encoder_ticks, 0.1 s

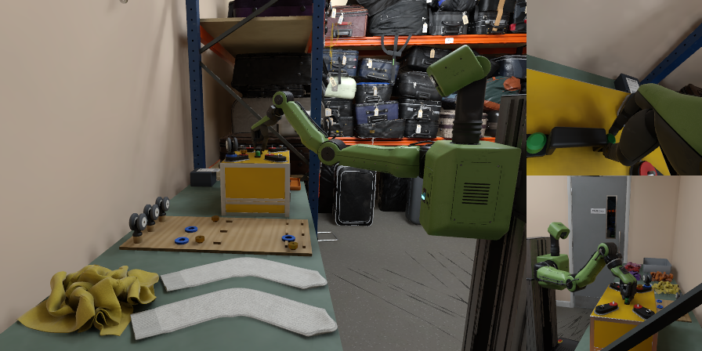R joints 86 20 52 -102 2, 690 -382 227, 0 0 -100, 93 -38 0, 5, tips 15 32 124, 16 60 126, 6 44 69, -10 40 61. Torso joints 497. Base. Camera 373 938 391, 22 -95 -20, -97 -22 0
3028,2280,2645,891,2073,5,15,32,124,16,60,126,6,44,69,-10,40,61,497,0,0,2048

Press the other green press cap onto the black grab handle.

3032,2279,2643,888,2070,0,16,40,122,18,49,123,6,44,67,-10,41,58,497,0,0,2048
